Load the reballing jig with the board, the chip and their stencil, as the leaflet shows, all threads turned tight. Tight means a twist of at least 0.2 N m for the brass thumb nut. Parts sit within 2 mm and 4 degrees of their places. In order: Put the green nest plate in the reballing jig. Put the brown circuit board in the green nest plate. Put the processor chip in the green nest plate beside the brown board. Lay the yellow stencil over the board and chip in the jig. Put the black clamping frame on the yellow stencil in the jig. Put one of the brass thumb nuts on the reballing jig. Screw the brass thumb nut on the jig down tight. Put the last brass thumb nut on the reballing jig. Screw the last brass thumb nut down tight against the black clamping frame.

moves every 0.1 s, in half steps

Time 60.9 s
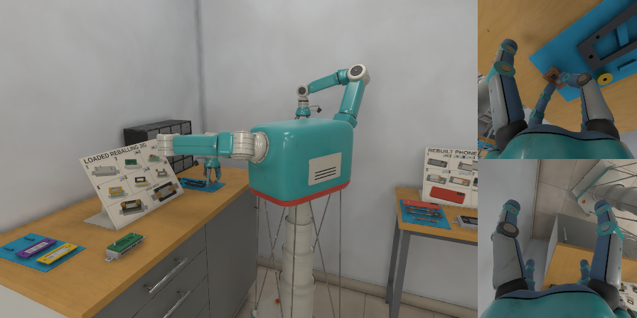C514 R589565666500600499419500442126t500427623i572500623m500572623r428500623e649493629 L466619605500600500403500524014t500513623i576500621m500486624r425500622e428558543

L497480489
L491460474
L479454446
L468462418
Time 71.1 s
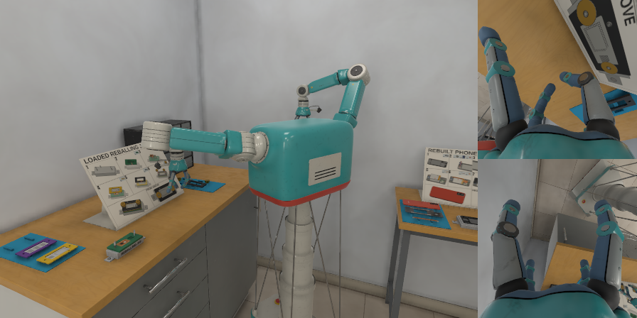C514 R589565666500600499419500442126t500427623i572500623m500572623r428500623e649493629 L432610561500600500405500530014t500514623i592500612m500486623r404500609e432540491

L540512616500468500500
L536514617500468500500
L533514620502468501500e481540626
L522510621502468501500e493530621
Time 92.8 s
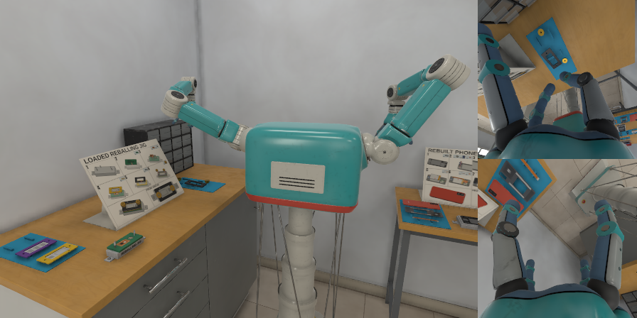C514 R669565574499600499406500534126t500427623i572500623m500572623r428500623e673493503 L435553633500600500515500599015t500514624i597500608m500486623r404500609e430519563

L497498495 B468502554
R499498504 L498500499 B463502568
B460502577
B457502585
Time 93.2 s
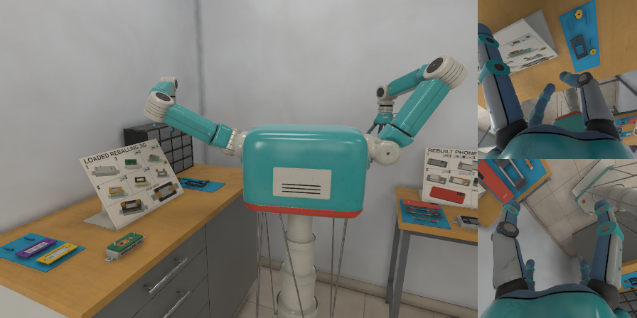C514 R657565574500600499402500519126t500427623i572500623m500572623r428500623e672493506 L417553597500600500500500600015t500514624i597500608m500486623r404500609e424519527

R501498498 B456503591
L498498499 B456503597
B458503599
B461503598
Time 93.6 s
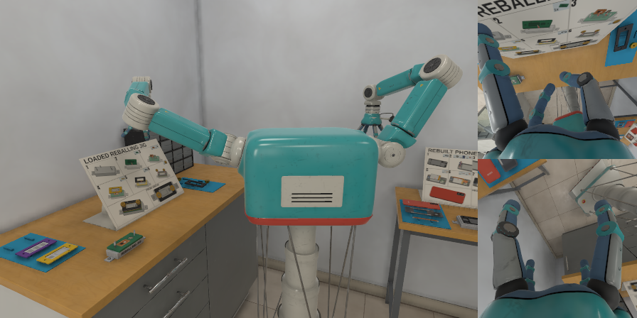C514 R643565573500600499400500500126t500427623i572500623m500572623r428500623e670493509 L402553549500600500481500598015t500514624i597500608m500486623r404500609e422519482

B465503593
L501498502 B470503585
B477503573
L501498504 B484503559
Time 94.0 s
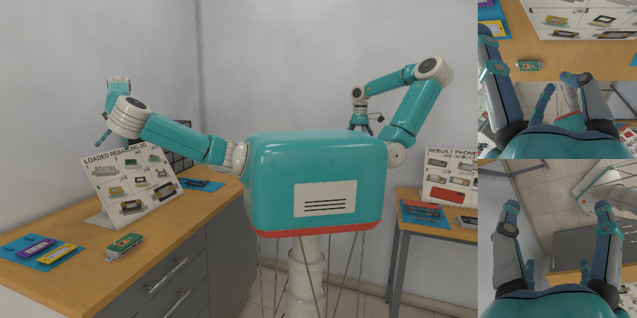C514 R630565573500600500401500483126t500427623i572500623m500572623r428500623e667493514 L397553510500600500465500594015t500514624i597500608m500486623r404500609e427519447

B492503541
R501500502 L500498506
L500498506
R504498499 L503498505
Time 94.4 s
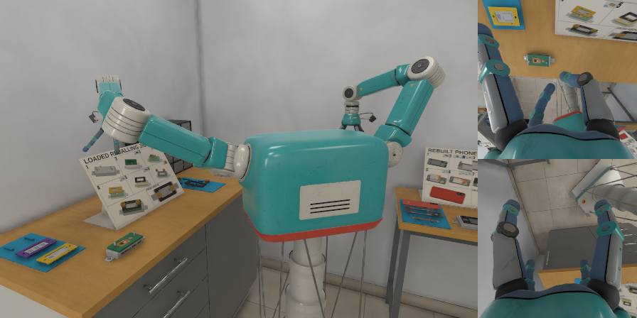C514 R623566576500600499403500477126t500427623i572500623m500572623r428500623e665493520 L395553497500600500459500591015t500514624i597500608m500486623r404500609e430519436

hold
hold
hold
hold
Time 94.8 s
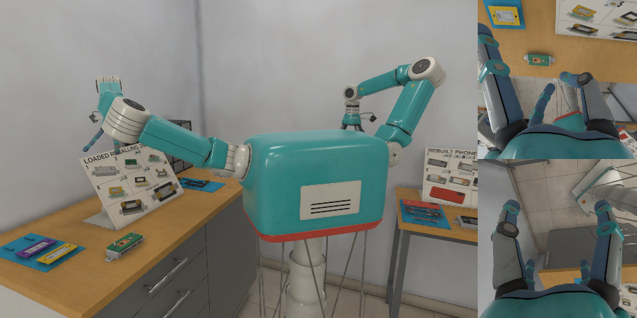C514 R624565576500600499403500476126t500427623i572500623m500572623r428500623e665493519 L395553497500600500459500591015t500514624i597500608m500486623r404500609e430519436

hold
hold
L488508486500498500500t500503500m500497500 B500500500
L474522474500496500500t500512500m500488500
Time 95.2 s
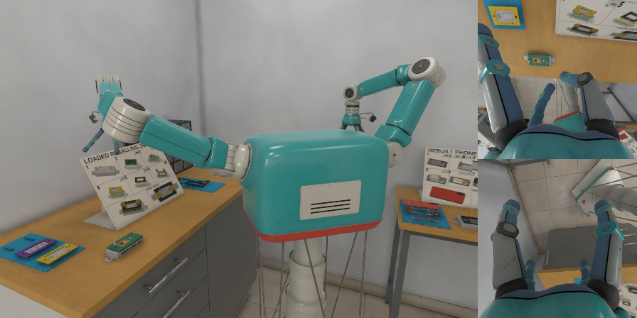C514 R624565576500600499403500476126t500427623i572500623m500572623r428500623e665493519 L395553496500600500458500591016t500515624i597500608m500485623r404500609e430519436

L460544459500488500500t500520500m500480500
L450564452500478500500t500523500m500477500
L443580446500468500500t500516499
L440586441499464502500t500508499
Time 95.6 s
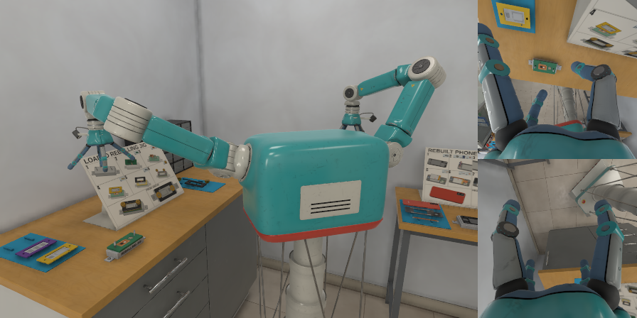C514 R624565576500600499403500476126t500427623i572500623m500572623r428500623e665493519 L384567487501600500445500583061t500538624i597500608m500464624r404500609e433519432

L439588440499462502500
L439588440499462502500
L439590440500464500500
L439590440500464500500
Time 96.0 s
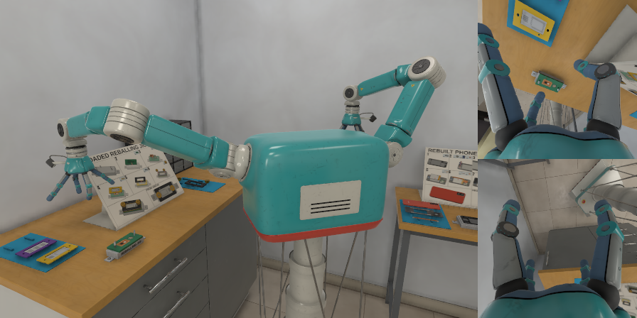C514 R624565576500600499403500476126t500427623i572500623m500572623r428500623e665493519 L371586474501600500424501565068t500541623i597500608m500460623r404500609e431520434

L439588440499462502500
L442586443499464502500
L448580451499470502500
L456572460499478502500
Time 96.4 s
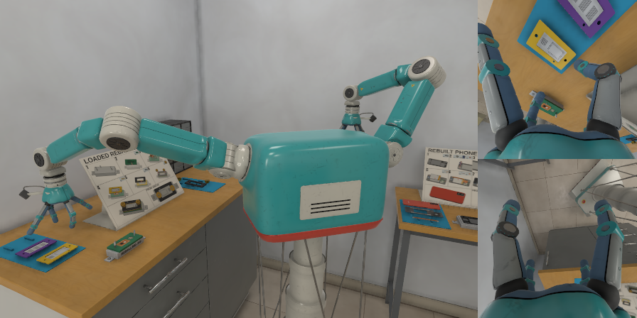C514 R624565576500600499403500476126t500427623i572500623m500572623r428500623e665493519 L359605462501600500410501543068t500541623i597500608m500460623r404500609e423526441

L471554472499488502500
L486536483
L496518493
hold
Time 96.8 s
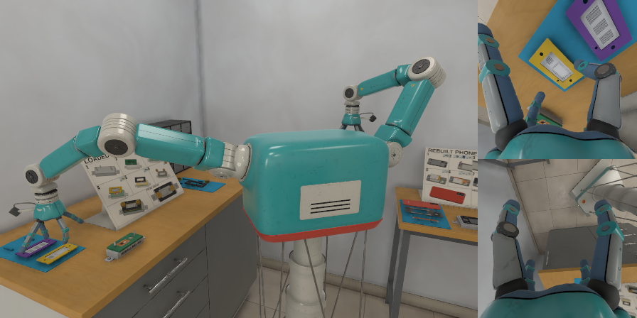C514 R624565576500600499403500476126t500427623i572500623m500572623r428500623e665493519 L354615458500600500408500538068t500541623i597500608m500460623r404500609e420531446

hold
hold
hold
L500508500
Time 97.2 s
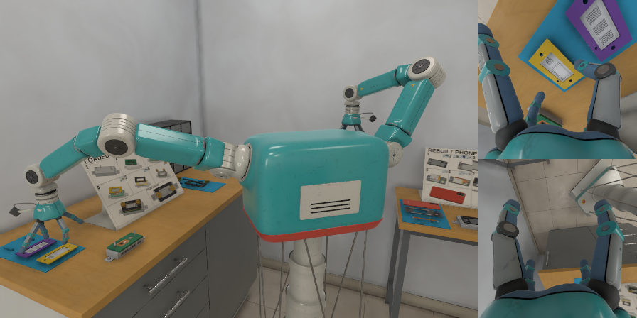C514 R624565576500600499403500476126t500427623i572500623m500572623r428500623e665493519 L354615458500600500408500539068t500541623i597500608m500460623r404500609e420531446

L502520501500498500500
L502530501
L502532501
L500530500
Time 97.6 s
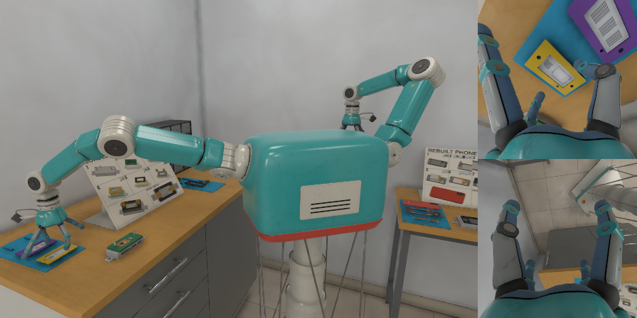C514 R624565576500600499403500476126t500427623i572500623m500572623r428500623e665493519 L355621458500600500407500538068t500541623i597500608m500460623r404500609e418532448

L500528500
L501520498
L500512500
hold
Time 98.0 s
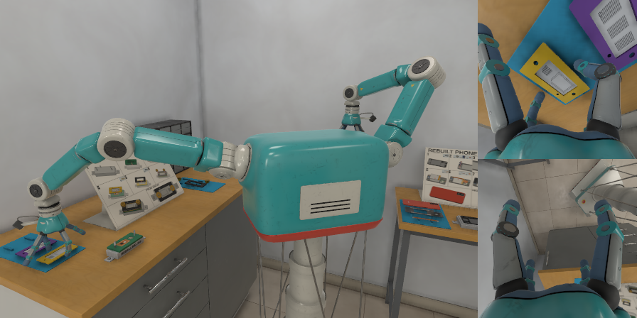C514 R624565576500600499403500476126t500427623i572500623m500572623r428500623e665493519 L355626458500600500407500538068t500541623i597500608m500460623r404500609e417534450

hold
hold
Lt500492500m500509500
Lt500488500m500512500
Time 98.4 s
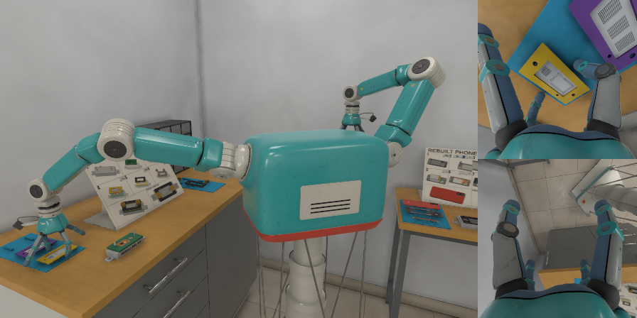C514 R624565576500600499403500476126t500427623i572500623m500572623r428500623e665493519 L355626458500600500407500538067t500540623i597500608m500460623r404500609e417535450

Lt500488500m500513500
Lt500488500m500513500
Lt500497499m500507498
Lt500495498i498500502m500510496r503500503
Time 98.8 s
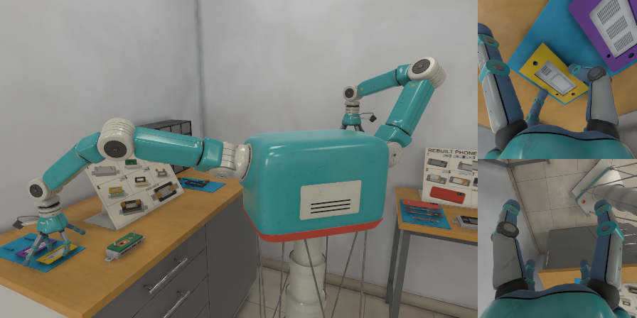C514 R624565576500600499403500476126t500427623i572500623m500572623r428500623e665493519 L355625458500600500407500538050t500531624i597500608m500468625r404500609e417534450

Li497500503r504500504
Lt500490497i497500503m500513496r505500504
Li497500502m500511497r502500502
Lm500510497
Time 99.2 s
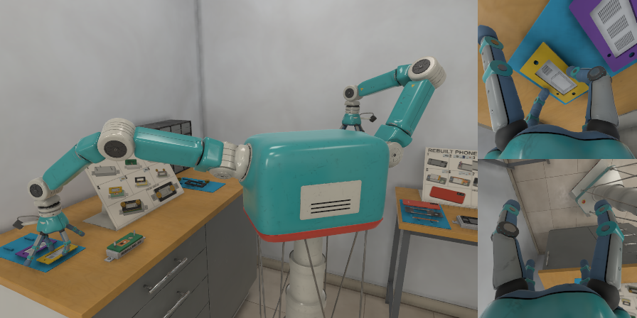C514 R624565576500600499403500476126t500427623i572500623m500572623r428500623e665493519 L355625458500600500407500538042t500527622i593500612m500472623r408500613e417534450

L500498500t500494498i499500501m500512497r502500501
L500492500t500493498i500500499m500513496r502500501
L500480500t500492498i501500500m500514496r502500502
L501468498t500490497i499500500m500515495r505500503
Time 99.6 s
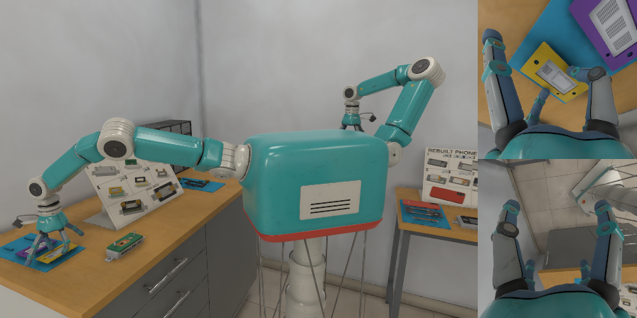C514 R624565576500600499403500476126t500427623i572500623m500572623r428500623e665493519 L355624458500600500407500538042t500528623i590500614m500473623r410500613e417534449

L502458499t500489496i495500504m500516494r506500504
L500450500t500488495i494500504m500517493e514488475
L500446500t500487495m500519492r505500503
L500446500
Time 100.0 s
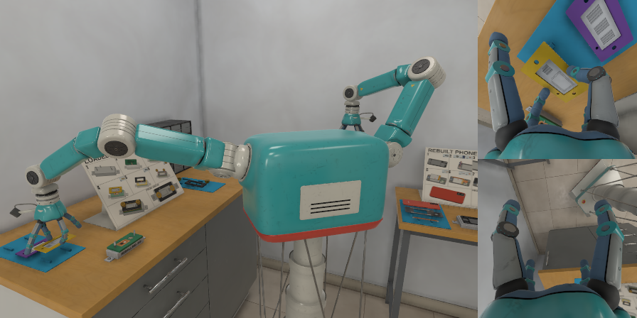C514 R624565576500600499403500476126t500427623i572500623m500572623r428500623e665493519 L355614458500600500407500538042t500528623i584500618m500473623r416500617e420531445

L501450498t500485494i497500502m500521491r505500503
L500458500i496500502m500523490r505500502
L500470500t500484493i496500502m500524489r504500502
L500484500i497500502r504500502
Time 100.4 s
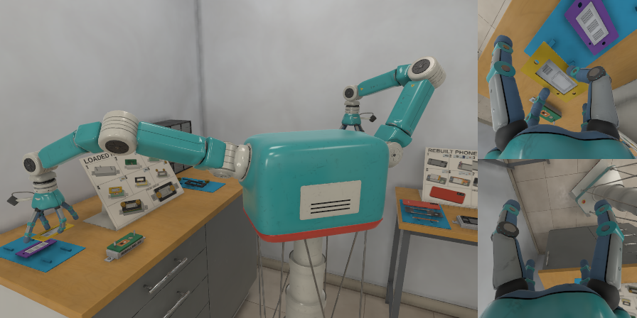C514 R624565576500600499403500476126t500427623i572500623m500572623r428500623e665493519 L355605458500600500407500538042t500528623i580500620m500473623r422500620e422528442

Li496500502
hold
Li499500500
Li499500500r501500500
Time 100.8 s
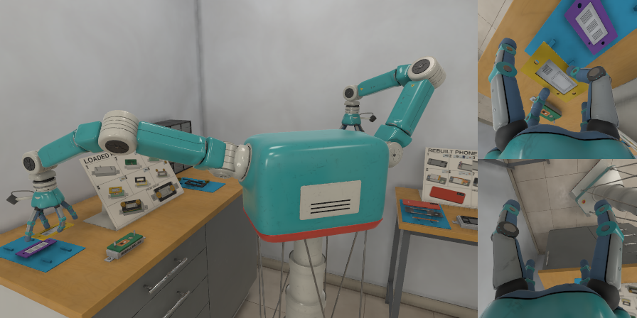C514 R624565576500600499403500476126t500427623i572500623m500572623r428500623e665493519 L355605458500600500407500538042t500528623i577500621m500473623r424500622e422528442

L504496501
L514482508502502499500
L528466517502506499500
L549450531500518500500
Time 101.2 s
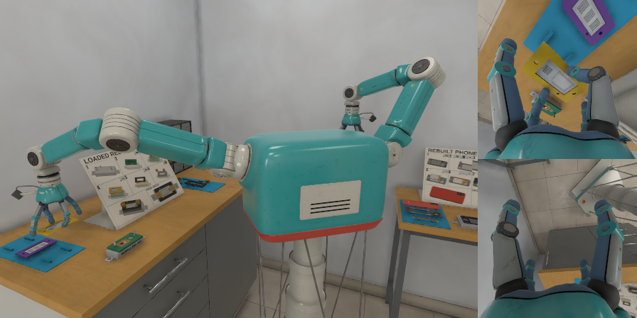C514 R624565576500600499403500476126t500427623i572500623m500572623r428500623e665493519 L359600461500600501409500541042t500528623i576500621m500473623r425500622e424526439

L568440545500532500500i499500501
L580436555500544500500e542474456
L585436559500550500500e539480461
L586434561500554500500e532484468
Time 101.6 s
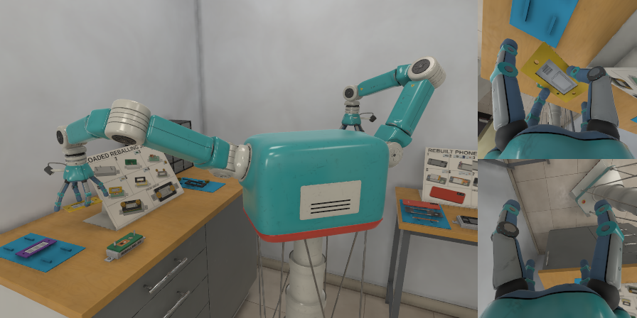C514 R624565576500600499403500476126t500427623i572500623m500572623r428500623e665493519 L376587473499600500427500569042t500528623i576500622m500473623r425500622e433520431

L586434563501556498500e525488478
L586436563501554498500e517494486
L586436563501554498500
L586434563501556498500
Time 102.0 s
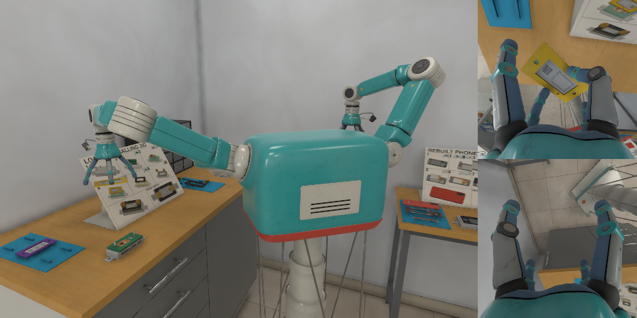C514 R624565576500600499403500476126t500427623i572500623m500572623r428500623e665493519 L392575485499600500456500590042t500528623i575500622m500473623r425500622e437518427

L584434561501554498500
L586434561501554498500
L588436555501552498500e478510518
L584442548501544498500
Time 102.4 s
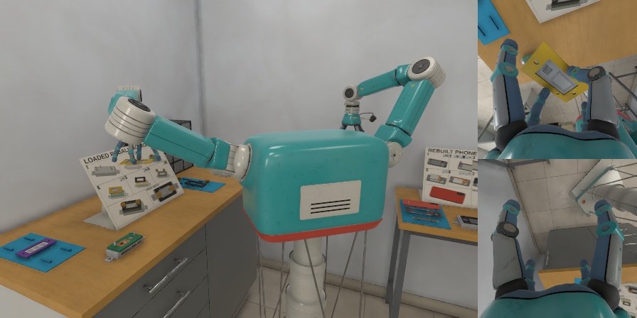C514 R624565576500600499403500476126t500427623i572500623m500572623r428500623e665493519 L411561497500600500495500600042t500528623i575500622m500473623r425500622e435519429

L572450538501530498500
L555462527501516498500
L539474518
L519488508500502500500
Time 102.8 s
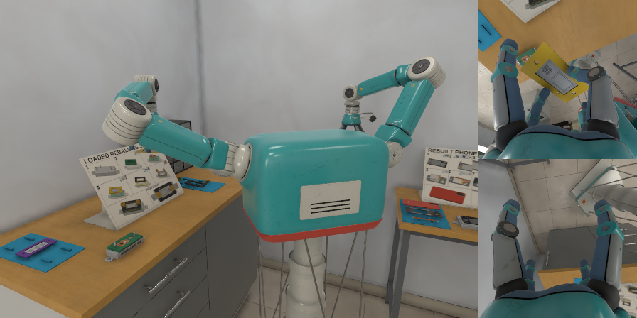C514 R624565576500600499403500476126t500427623i572500623m500572623r428500623e665493519 L424552504500600500511500599042t500528623i575500622m500473623r425500622e431520434

hold
hold
hold
hold
